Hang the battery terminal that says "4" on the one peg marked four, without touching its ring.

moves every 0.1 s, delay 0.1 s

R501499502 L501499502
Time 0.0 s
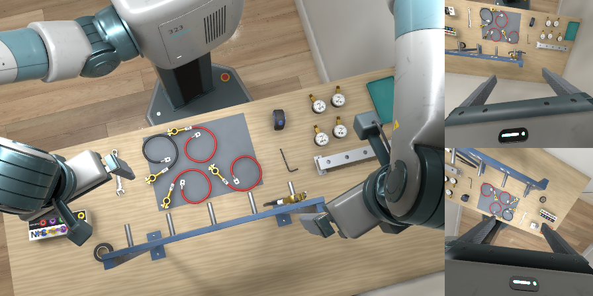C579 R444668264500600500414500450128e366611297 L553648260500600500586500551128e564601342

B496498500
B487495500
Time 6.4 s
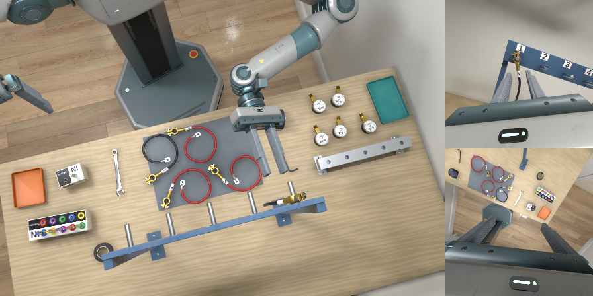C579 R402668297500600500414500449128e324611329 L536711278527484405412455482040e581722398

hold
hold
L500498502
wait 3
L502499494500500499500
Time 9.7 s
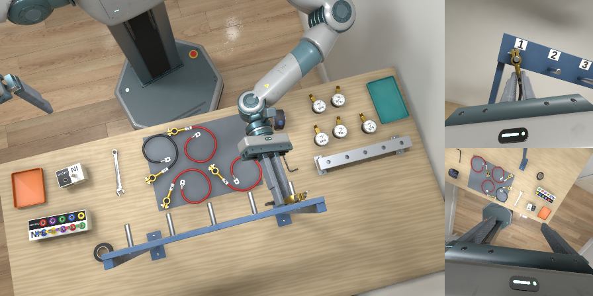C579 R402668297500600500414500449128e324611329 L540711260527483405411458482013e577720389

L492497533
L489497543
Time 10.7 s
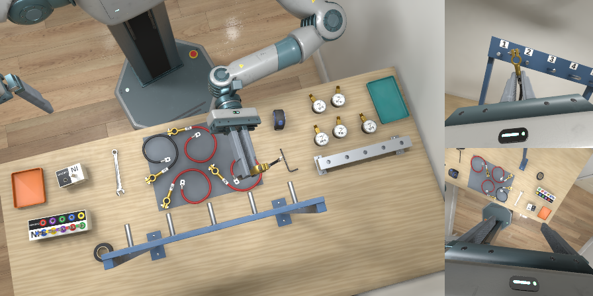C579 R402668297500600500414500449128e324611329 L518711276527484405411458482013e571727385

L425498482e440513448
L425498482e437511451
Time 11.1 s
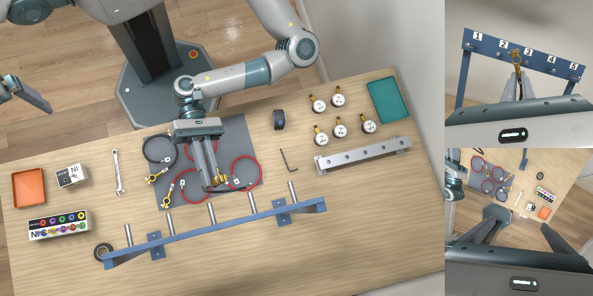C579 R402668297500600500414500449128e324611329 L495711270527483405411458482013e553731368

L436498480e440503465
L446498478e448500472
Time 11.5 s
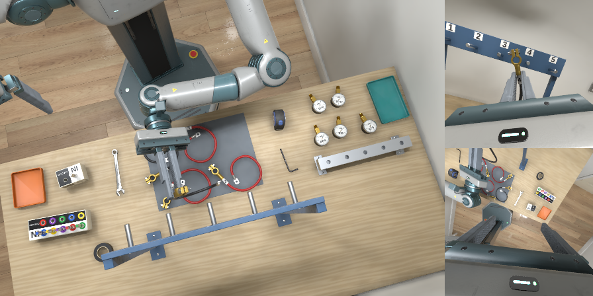C579 R402668297500600500414500449128e324611329 L474711263528483405411458482013e534733356

L488498488
L495498494
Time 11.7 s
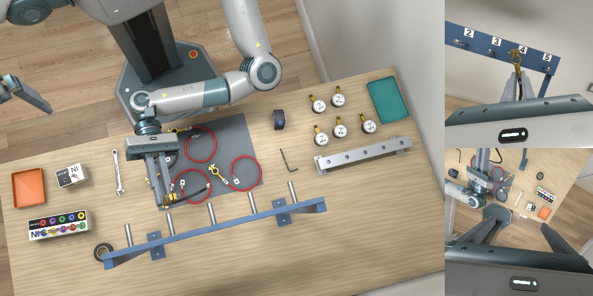C579 R402668297500600500414500449128e324611329 L469711259527483405411458482013e529733353

hold
hold
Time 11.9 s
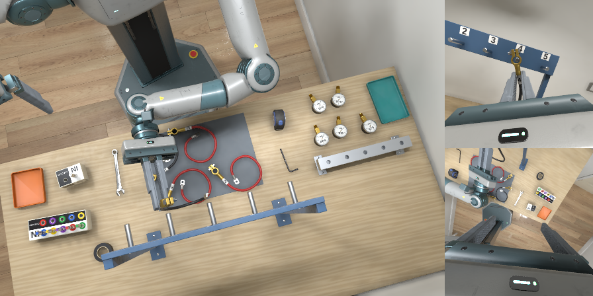C579 R402668297500600500414500449128e324611330 L468711257527484405411458482013e528732353

hold
hold
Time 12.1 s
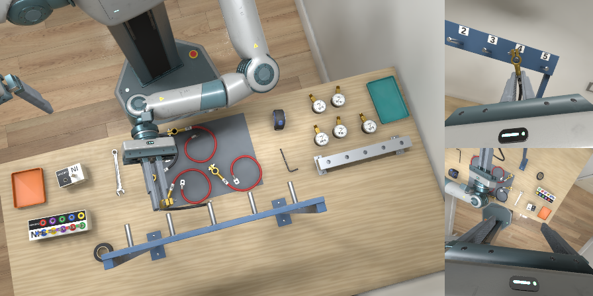C579 R402668297500600500414500449128e324611329 L468711257527484405411458482013e528732352

hold
hold
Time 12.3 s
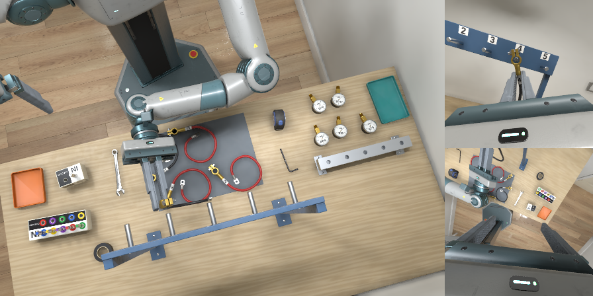C579 R402668297500600500414500449128e324611330 L467711257527484405411458482013e528732352

hold
hold
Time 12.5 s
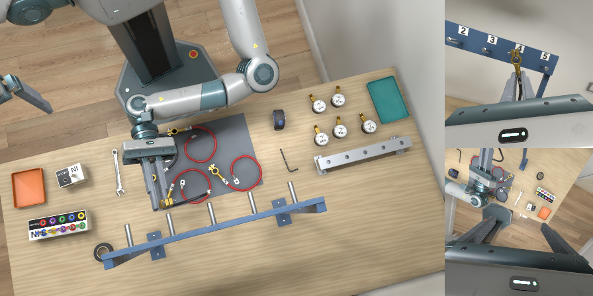C579 R402668297500600500414500449128e324611329 L467711257527484405411458482013e528732352

hold
hold
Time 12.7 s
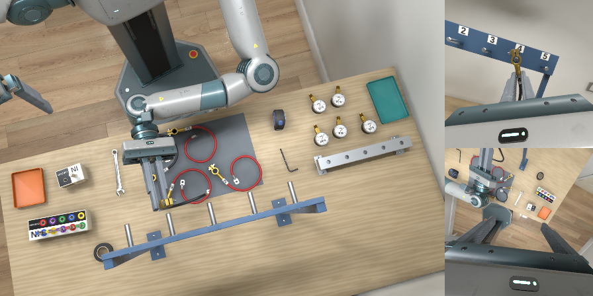C579 R402668297500600500414500449128e324611329 L467711257527484405411458482013e528732352

hold
hold
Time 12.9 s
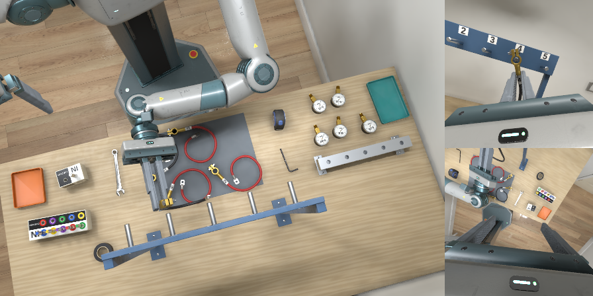C579 R402668297500600500414500449128e324611329 L467711257527484405411458482013e528732352

hold
hold
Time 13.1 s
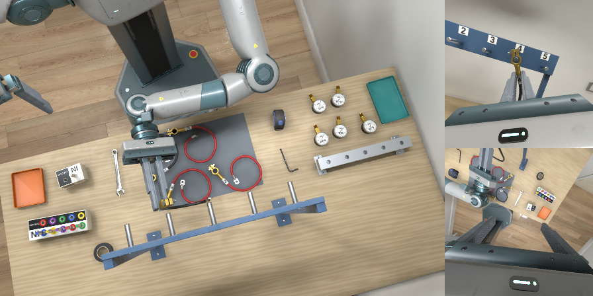C579 R402668297500600500414500449128e324611329 L467711257527484405411458482013e528732352

hold
hold
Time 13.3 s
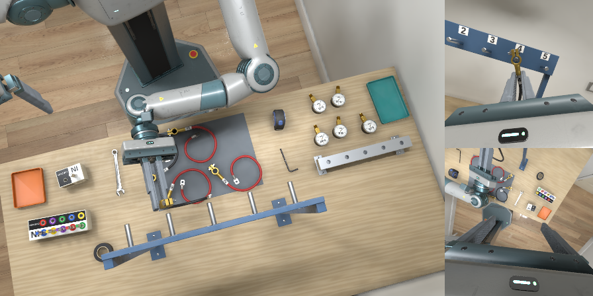C579 R402668297500600500414500449128e324611329 L467711257527484405411458482013e528732352

hold
hold
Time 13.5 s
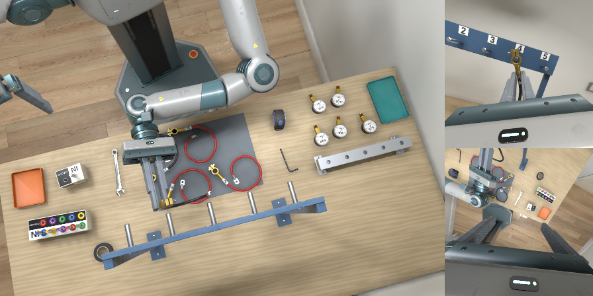C579 R402668297500600500414500449128e324611329 L467711257527484405411458482013e528732352

hold
hold
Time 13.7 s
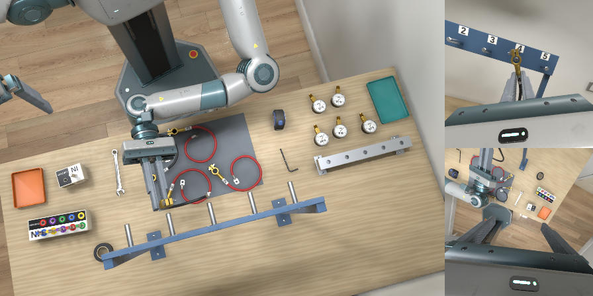C579 R402668297500600500414500449128e324611329 L467711257527484405411458482013e528732352

hold
hold
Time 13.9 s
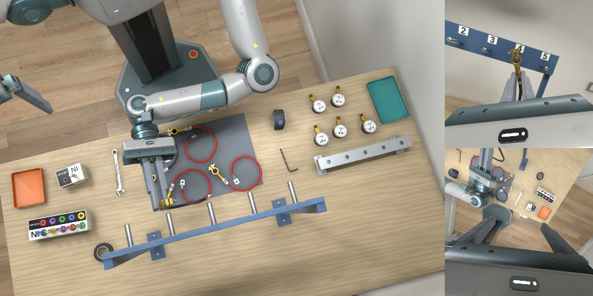C579 R402668297500600500414500449128e324611330 L467711257527484405411458482013e528732352

hold
hold
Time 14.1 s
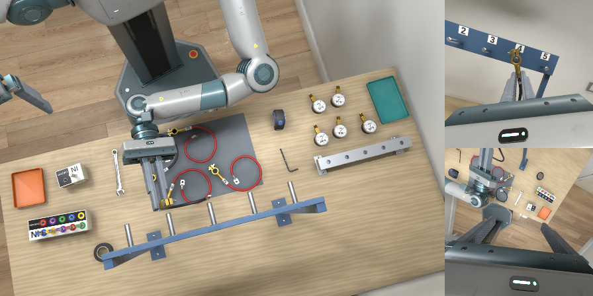C579 R402668297500600500414500449128e324611330 L467711257527484405411458482013e528732352

hold
hold
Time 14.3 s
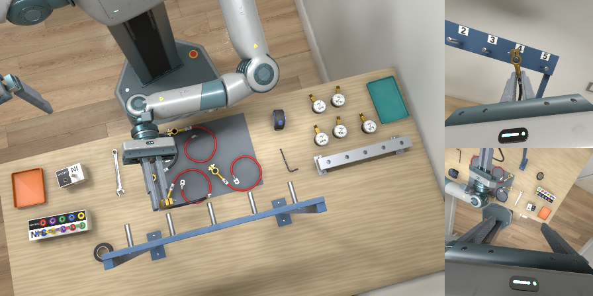C579 R402668297500600500414500449128e324611330 L467711257527484405411458482013e528732352

hold
L501498497
L502498493
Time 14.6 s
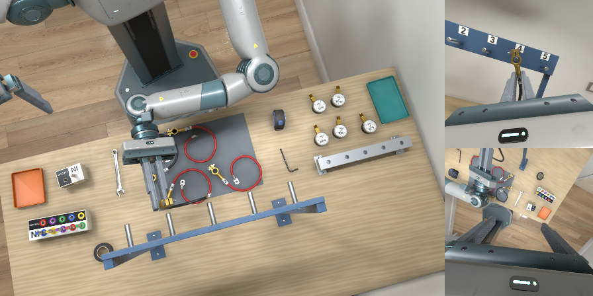C579 R402668297500600500414500449128e324611330 L467711257527484405411458482013e528732352

L504498489
L505498486
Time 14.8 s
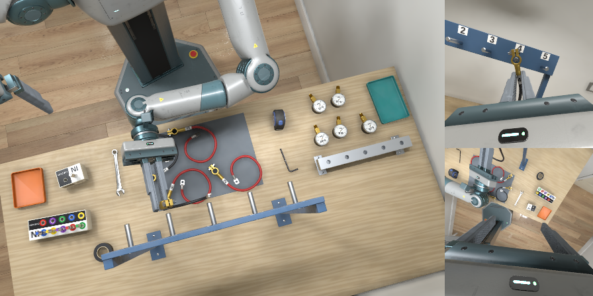C579 R402668297500600500414500449128e324611330 L468711256527484405411458482013e527732352

L506498483
L506498480
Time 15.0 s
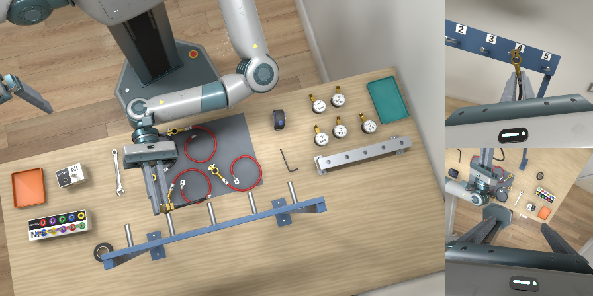C579 R402668297500600500414500449128e324611330 L468711254527484405411458482013e527731352

L507498479
L506498478
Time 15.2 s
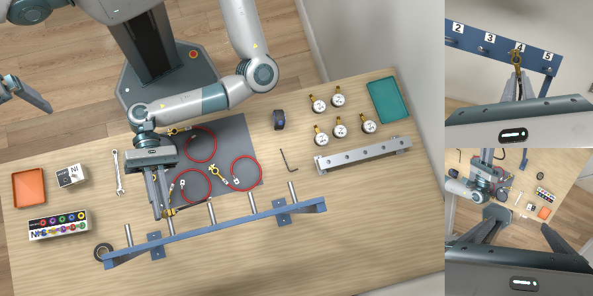C579 R402668297500600500414500449128e324611330 L469711251527484405411458482013e527731351

L506499481
L504500485
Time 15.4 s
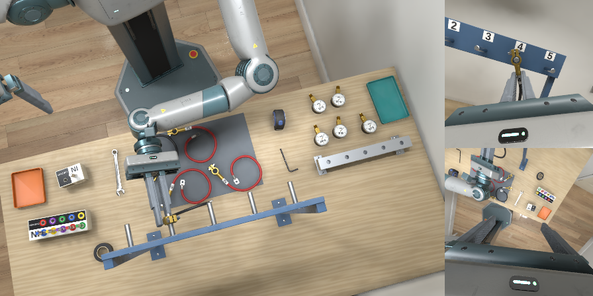C579 R402668297500600500414500449128e324611330 L470711247527484405411458482013e527730351

L503500491
hold
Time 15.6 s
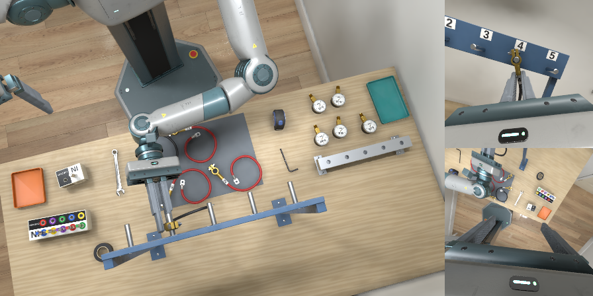C579 R402668297500600500414500449128e324611330 L471711244527484405411458482013e526729350

hold
hold
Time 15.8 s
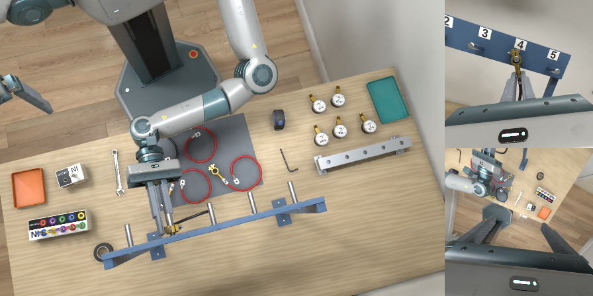C579 R402668297500600500414500449128e324611330 L471711243527483405411458482013e526729350

hold
hold
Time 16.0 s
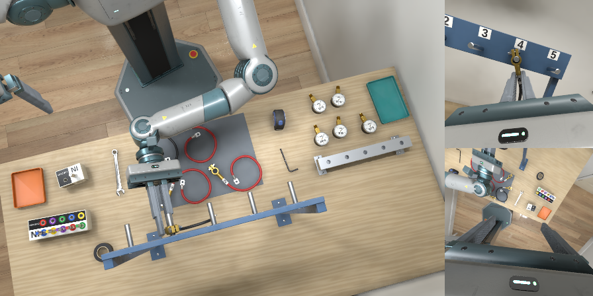C579 R402668297500600500414500449128e324611330 L471711243527483405411458482013e526729350

hold
L501498502
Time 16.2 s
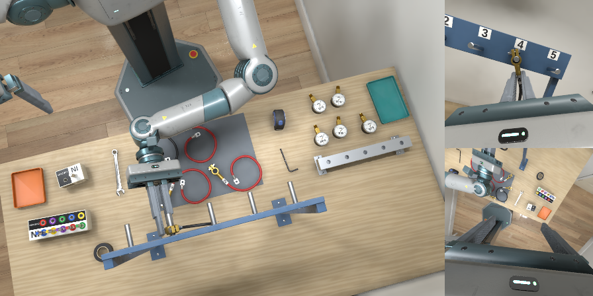C579 R402668297500600500414500449128e324611330 L471711243527483405411458482013e526729350

hold
hold
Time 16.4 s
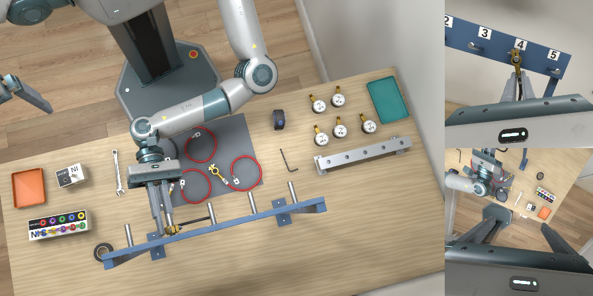C579 R402668297500600500414500449128e324611330 L471711243527483405411458482013e526729350

hold
hold
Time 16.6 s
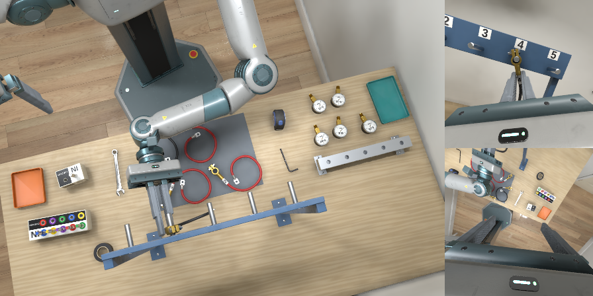C579 R402668297500600500414500449128e324611330 L471711243527484405411458482013e526729350

hold
hold
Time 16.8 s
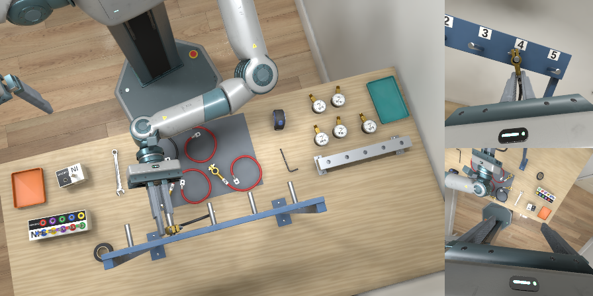C579 R402668297500600500414500449128e324611330 L471711243527484405411458482013e526729350

hold
hold
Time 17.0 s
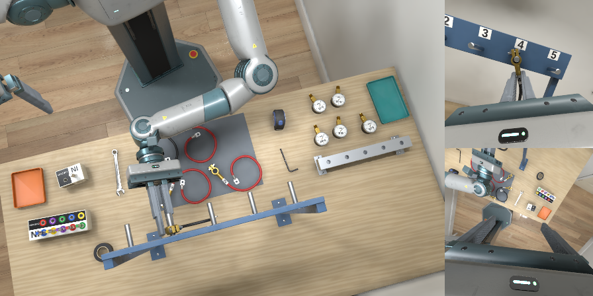C579 R402668297500600500414500449128e324611329 L471711243527484405411458482013e526729350

hold
hold
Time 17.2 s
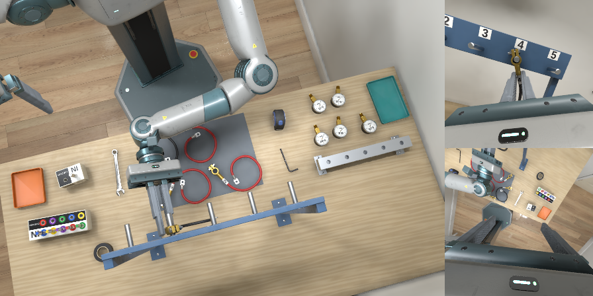C579 R402668297500600500414500449128e324611330 L471711243527484405411458482013e526729350

hold
hold
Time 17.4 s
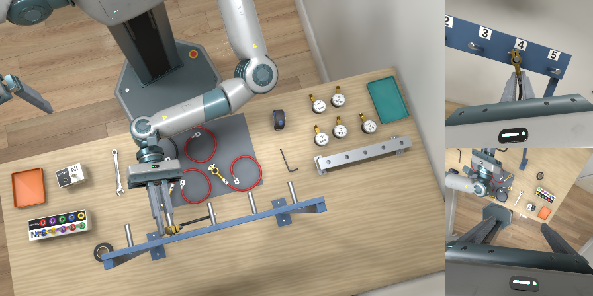C579 R402668297500600500414500449128e324611330 L471711243527484405411458482013e526729350

hold
hold
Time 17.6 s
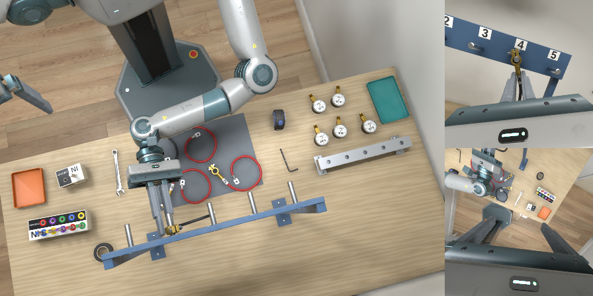C579 R402668297500600500414500449128e324611330 L471711243527484405411458482013e526729350

hold
hold
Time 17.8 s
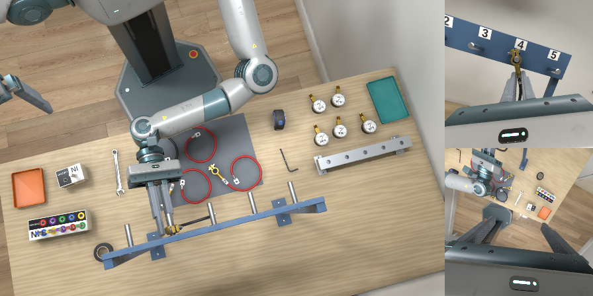C579 R402668297500600500414500449128e324611330 L471711243527484405411458482013e526729350

hold
hold
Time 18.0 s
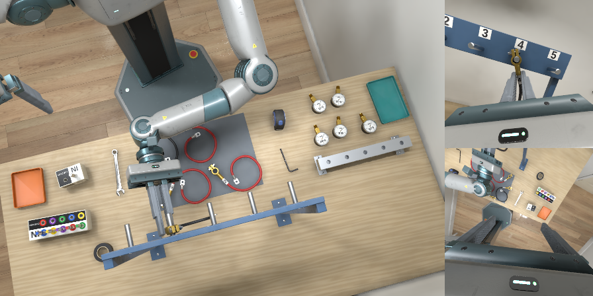C579 R402668297500600500414500449128e324611330 L471711243527484405411458482013e526729350

L501499502500500500527
hold
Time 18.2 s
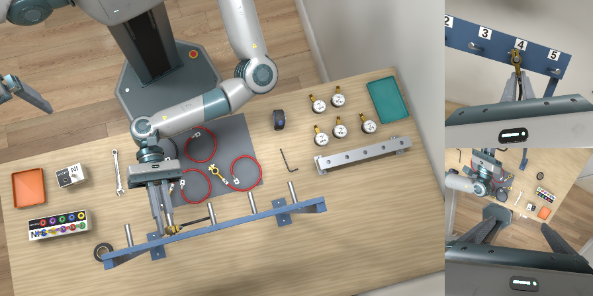C579 R402668297500600500414500449128e324611330 L471711243527484405411458482013e526729350

hold
hold
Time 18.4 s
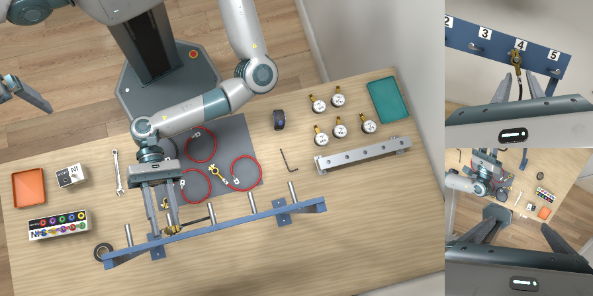C579 R402668297500600500414500449128e324611330 L471711243527484405411458482040e526729350

L499499507
L497499516
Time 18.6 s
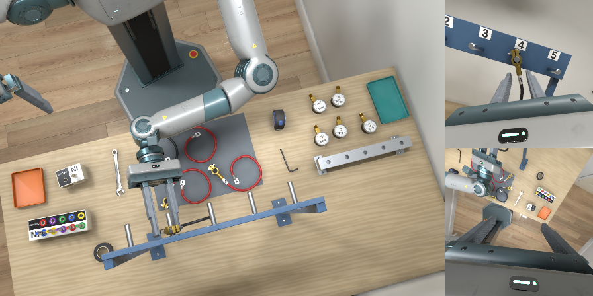C579 R402668297500600500414500449128e324611329 L471711243527484405411458482040e526729350

L493499529500500500514
L490499543e504508506
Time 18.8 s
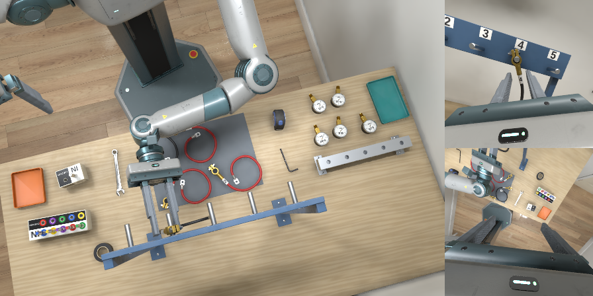C579 R402668297500600500414500449128e324611329 L471711244527484405411458482040e526729350

L487498552500500500526
L487498556
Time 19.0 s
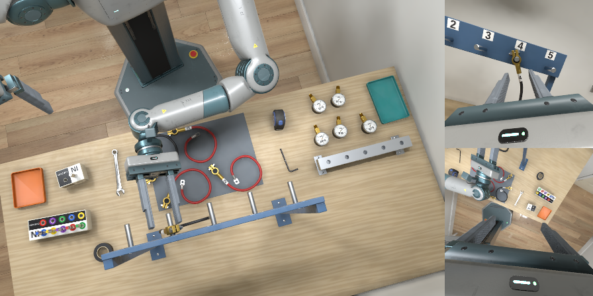C579 R402668297500600500414500449128e324611329 L470711249527484405411458482054e527731351

L488499552500499500507
L490499543
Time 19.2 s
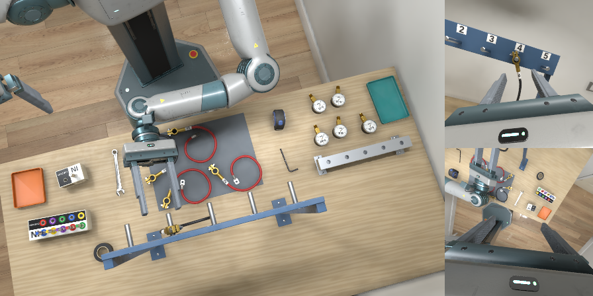C579 R402668297500600500414500449128e324611329 L467711258526484405411458482070e528732353

L493499531
hold
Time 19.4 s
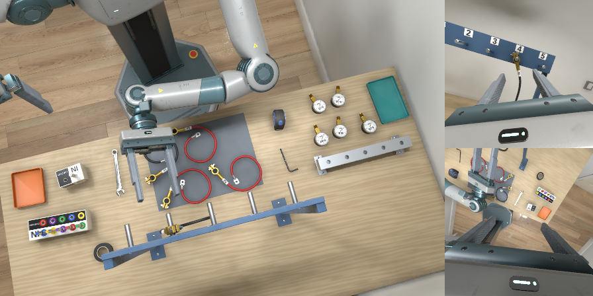C579 R402668297500600500414500449128e324611329 L465711265527484405411458482077e528735354

hold
L500499504499500500500
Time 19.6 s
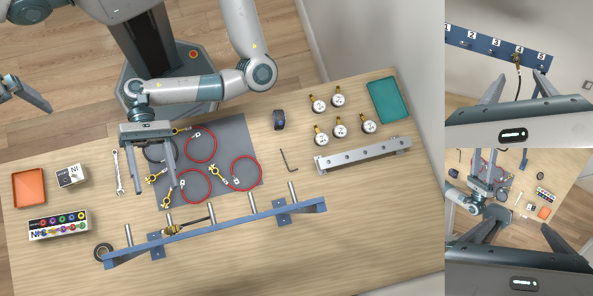C579 R402668297500600500414500449128e324611329 L465711269527484405411458482077e527736354

hold
hold
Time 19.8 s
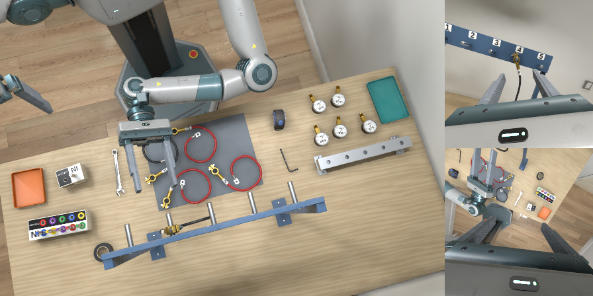C579 R402668297500600500414500449128e324611329 L464711269527484405411458482077e527736354

hold
hold
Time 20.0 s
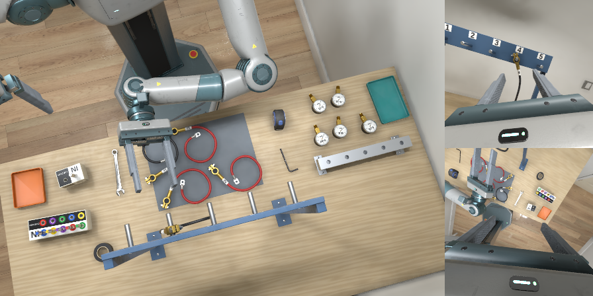C579 R402668297500600500414500449128e324611329 L464711269527484405411458482077e527736355

hold
hold
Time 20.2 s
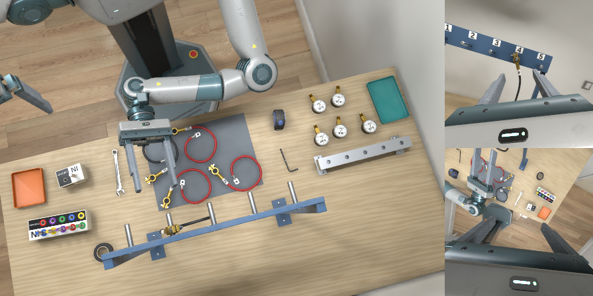C579 R402668297500600500414500449128e324611329 L464711269527484405411458482077e527736355

hold
hold
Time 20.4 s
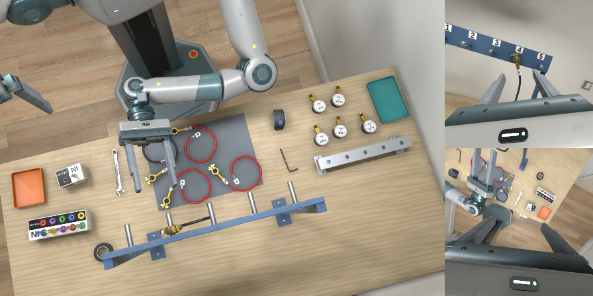C579 R402668297500600500414500449128e324611329 L464711269527484405411458482077e527736355

hold
hold
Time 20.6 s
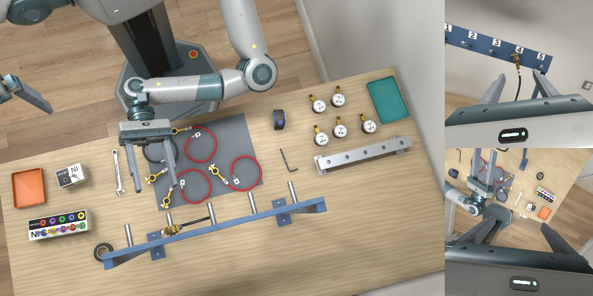C579 R402668297500600500414500449128e324611329 L464711269527484405411458482077e527736355

done
